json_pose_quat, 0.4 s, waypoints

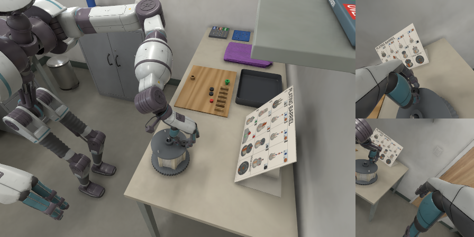R 514 -496 340, 0 0 -100, 100 0 0, 119, tips 21 -14 152, 30 130 154, 6 130 155. L 793 -98 155, 0 1 -100, -96 -29 0, 16, tips 21 -40 153, 33 -74 154, 7 -77 153. Base. Camera 915 -585 844, -20 65 -73, 96 27 -2
{"right": {"position": [0.514, -0.496, 0.340], "rotation": [0.000, -0.707, -0.707, -0.002], "gripper": 0.119, "thumb": [0.021, -0.014, 0.152], "index": [0.030, 0.130, 0.154], "middle": [0.006, 0.130, 0.155]}, "left": {"position": [0.793, -0.098, 0.155], "rotation": [0.003, -0.802, 0.597, 0.004], "gripper": 0.016, "thumb": [0.021, -0.040, 0.153], "index": [0.033, -0.074, 0.154], "middle": [0.007, -0.077, 0.153]}, "base": [0.000, 0.000, 0.000]}

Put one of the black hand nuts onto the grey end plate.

{"right": {"position": [0.515, -0.496, 0.339], "rotation": [0.000, -0.707, -0.707, 0.000]}, "left": {"position": [0.795, -0.095, 0.153], "rotation": [-0.001, -0.528, 0.849, -0.001], "gripper": 0.000, "thumb": [0.024, -0.073, 0.140], "index": [0.031, -0.058, 0.148], "middle": [0.007, -0.060, 0.146]}, "base": [0.001, 0.001, 0.000]}
